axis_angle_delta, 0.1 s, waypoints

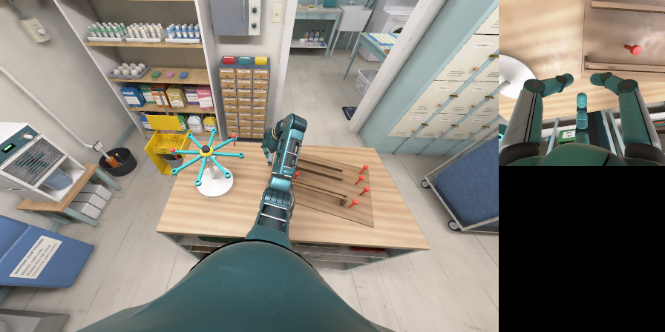R 612 -69 976, 0 -1 -100, -69 -73 0, 32, tips 0 -24 153, 21 12 152, -21 12 152. Base. Head 3 52. Camera 105 5 1561, 62 4 -79, 6 -100 0

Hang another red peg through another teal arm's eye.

position: -6.0 -5.5 -4.5; rotation: 0.08 0.11 -0.99 2.0; gripper: 3.1; index: 0.1 0.0 -0.1; middle: 0.0 0.0 0.0
base: 0.0 0.0 0.0
head: -0.9 -0.1
